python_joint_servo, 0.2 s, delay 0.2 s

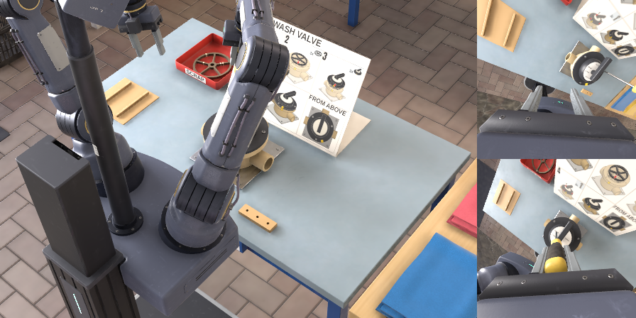R joints -19 29 18 85 -14 71 1, 441 13 345, 0 24 -97, 64 -75 -19, 29. L joints -2 -2 -8 109 -5 73 22, 345 252 324, -1 -27 -96, 43 -87 24, 56. Torso joints 566. Base. Camera -645 -980 1540, 50 47 -73, 65 -76 -5
right.servo_j([-0.335, 0.505, 0.313, 1.488, -0.247, 1.241, 0.010])
right.gripper.move(0.029)
left.servo_j([-0.041, -0.038, -0.131, 1.903, -0.087, 1.276, 0.382])
left.gripper.move(0.056)
torso.move(0.566)
base.move(0.000, 0.000, 0.000)

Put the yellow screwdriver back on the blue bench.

right.servo_j([-0.125, 0.286, 0.261, 1.691, -0.046, 1.169, 0.025])
right.gripper.move(0.000)
left.servo_j([-0.120, 0.036, -0.044, 1.908, 0.171, 1.196, 0.828])
base.move(0.000, 0.000, 0.001)
